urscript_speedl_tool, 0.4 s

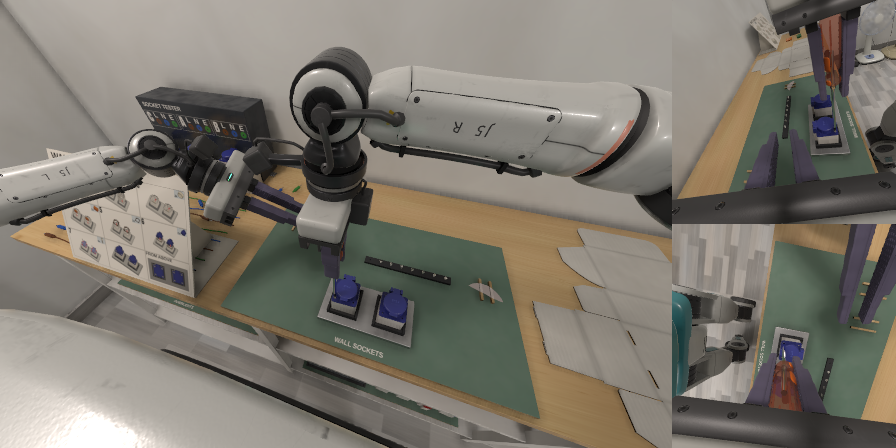R -2 326 210, 0 100 0, 27 0 96, 25. L -67 329 322, 83 55 0, -12 19 -97, 20. Base. Camera 545, 0 74 68, 100 0 0

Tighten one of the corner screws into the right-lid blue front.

speedl(in_tool([0.000, 0.001, 0.000, 0.00, 0.00, -2.24]), a=5) # right
rq_move(255) # right
speedl(in_tool([0.000, 0.000, 0.000, 0.00, 0.00, 0.00]), a=5) # left
rq_move(215) # left
set_base([0.000, 0.000, 0.000])
